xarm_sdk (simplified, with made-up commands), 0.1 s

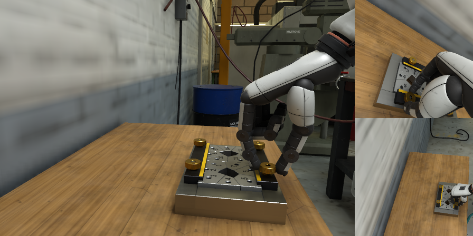R 438 151 75, 2 -1 -100, 96 -27 3, 9, tips 20 45 177, 23 87 178, 10 63 98, -14 59 89, -30 58 80. Base. Camera 520 618 243, 16 -97 -20, -99 -16 1
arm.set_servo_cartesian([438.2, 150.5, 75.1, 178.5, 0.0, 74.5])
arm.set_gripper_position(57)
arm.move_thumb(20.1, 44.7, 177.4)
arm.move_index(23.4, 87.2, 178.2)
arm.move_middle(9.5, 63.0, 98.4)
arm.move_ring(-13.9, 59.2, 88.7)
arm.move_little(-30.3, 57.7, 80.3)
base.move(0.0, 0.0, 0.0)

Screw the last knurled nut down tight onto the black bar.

arm.set_servo_cartesian([438.3, 151.1, 75.7, 178.5, -0.1, 74.5])
arm.set_gripper_position(45)
arm.move_thumb(24.5, 44.3, 176.9)
arm.move_index(21.5, 89.7, 178.2)
arm.move_middle(9.5, 62.9, 98.4)
arm.move_ring(-14.0, 59.2, 88.3)
arm.move_little(-30.2, 57.7, 79.8)
base.move(0.0, 0.1, 0.0)
